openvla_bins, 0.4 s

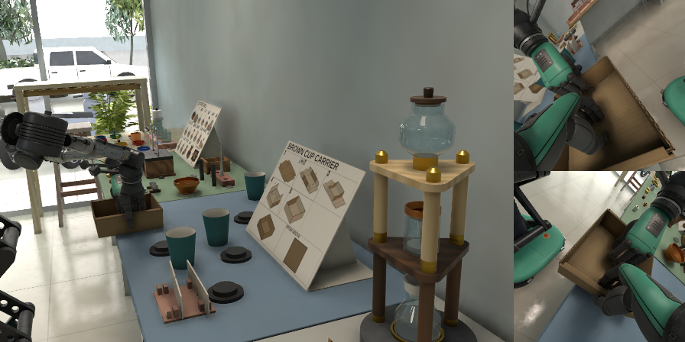R -385 161 1519, 14 99 -1, -35 6 93, 5, tips 16 45 122, 20 64 125, 4 64 124, -13 65 121, -28 64 109. L -443 147 1643, 4 97 24, -44 -20 87, 26, tips 16 -27 123, 22 -67 124, 5 -69 124, -12 -72 122, -27 -74 110. Base. Camera 557, -4 -97 -25

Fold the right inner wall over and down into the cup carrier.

128 132 129 128 128 128 0 127 123 132 128 130 130 128 129 129 129 129 129 128 128 128 128 128 128 128 128 128 85 128 128 128 128 128 128 128 128 128 128 128 128 128 128 128 128 128 128
